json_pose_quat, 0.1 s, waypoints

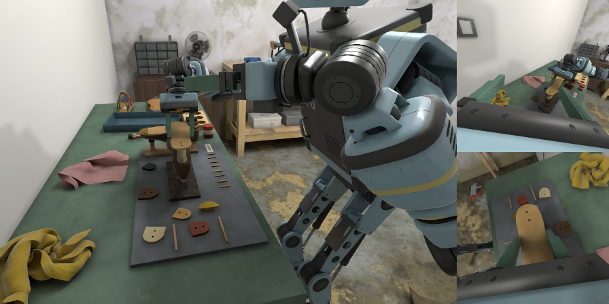R 526 -27 188, 6 60 -80, 100 -10 0, 54. L 478 296 403, 61 -78 -17, -79 -59 -14, 110. Base. Camera 574 749 501, -22 -87 -44, -97 24 1
{"right": {"position": [0.526, -0.027, 0.188], "rotation": [0.216, -0.702, -0.637, -0.235], "gripper": 0.054}, "left": {"position": [0.478, 0.296, 0.403], "rotation": [0.241, 0.662, -0.381, 0.598], "gripper": 0.110}, "base": [0.000, 0.000, 0.000]}

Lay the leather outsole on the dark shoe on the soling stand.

{"right": {"position": [0.526, -0.027, 0.184], "rotation": [0.213, -0.706, -0.633, -0.237], "gripper": 0.044}, "left": {"rotation": [0.242, 0.664, -0.381, 0.597]}, "base": [0.001, 0.000, 0.000]}
